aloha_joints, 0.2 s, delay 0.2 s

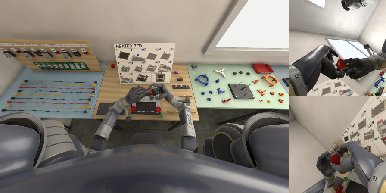R joints 9 -6 1 80 111 -80 -29, 383 -38 179, -19 97 14, 95 15 28, 31, tips 15 23 124, 24 69 125, 6 68 125, -10 42 56, -22 42 51. L joints -47 -8 34 78 137 -77 -140, 379 -23 188, 47 -88 -5, 19 15 -97, 39, tips 15 -9 124, 15 -83 126, 6 -44 74, -10 -41 65, -21 -39 59. Torso joints 664. Base. Head 0 63. Camera 95 0 685, 45 0 -89, 0 -100 0
[-0.824, -0.142, 0.592, 1.362, 2.386, -1.350, -2.437, 0.41, 0.015, -0.009, 0.124, 0.015, -0.083, 0.126, 0.006, -0.044, 0.074, -0.010, -0.041, 0.065, -0.021, -0.039, 0.059, 0.156, -0.106, 0.018, 1.398, 1.929, -1.400, -0.498, 0.32, 0.015, 0.023, 0.124, 0.024, 0.069, 0.125, 0.006, 0.068, 0.125, -0.010, 0.042, 0.056, -0.022, 0.042, 0.051, 0.664, 0.000, 0.000, 0.000, -0.001, 1.098]

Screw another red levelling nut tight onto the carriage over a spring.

[-0.869, -0.211, 0.697, 1.420, 2.393, -1.367, -2.378, 0.41, 0.015, -0.009, 0.124, 0.015, -0.083, 0.126, 0.006, -0.044, 0.074, -0.010, -0.040, 0.066, -0.021, -0.039, 0.059, 0.156, -0.106, 0.018, 1.396, 1.929, -1.401, -0.500, 0.17, 0.016, 0.038, 0.121, 0.023, 0.061, 0.123, 0.006, 0.061, 0.123, -0.010, 0.042, 0.056, -0.021, 0.042, 0.051, 0.664, 0.000, 0.000, 0.000, 0.000, 1.096]
